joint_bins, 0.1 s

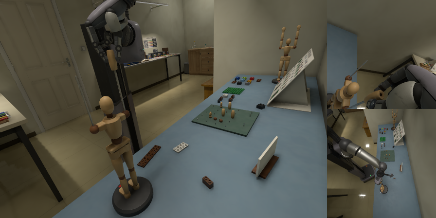R joints 160 28 -51 85 141 70 -58, 249 -596 1127, 8 -9 -99, -93 -35 -4, 5, tips 13 26 105, 13 50 106, 6 37 57, -9 35 51. Torso joints 828. Base. Camera 432 -922 1143, -22 89 -40, 98 19 -12

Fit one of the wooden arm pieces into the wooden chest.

127 129 128 129 128 127 129 0 128 128 128 128 128 128 128 128 128 128 128 128 128 128 128 128
